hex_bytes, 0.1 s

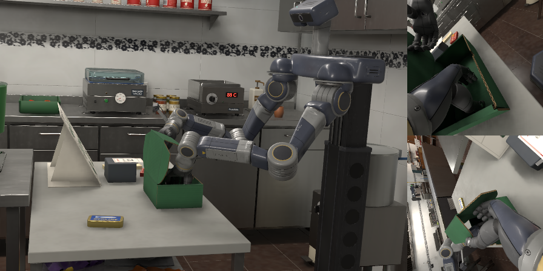R -133 358 2046, 19 -8 -98, -66 73 -19, 61, tips 13 9 124, 22 86 125, 4 84 125, -13 84 122, -28 87 109. L -46 527 1920, -1 100 0, 28 0 -96, 57, tips 15 -11 124, 21 -83 126, 4 -84 125, -12 -84 122, -27 -86 109. Base. Camera 544, 1 16 99, 100 -5 0

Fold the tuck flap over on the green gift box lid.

76A81A6D273C71D7951858077DE7F47FD81A7F68008008008008008007FF80E8018008008008008008005D28008008007FD7E9801800800800800800800800800800800800800
